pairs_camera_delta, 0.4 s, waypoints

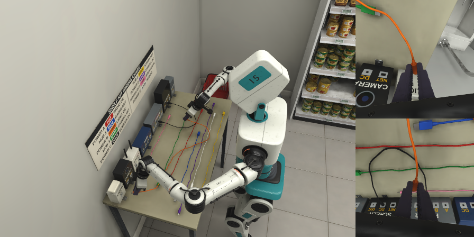R 53 -4 1840, -37 43 83, -54 63 -56, 11. L -223 387 1500, -29 69 67, 10 71 -69, 11. Base. Camera 1431, -6 -69 -72

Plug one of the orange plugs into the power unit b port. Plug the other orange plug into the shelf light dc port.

R: position x=-122 y=+35 z=+13 rotation rx=-0.5 ry=-9.9 rz=-10.0 grip=-11 | L: position x=-18 y=+16 z=+10 rotation rx=+1.4 ry=+15.3 rz=+16.2 grip=-11 | base forward=+0 left=+0 turn_left=+0.0
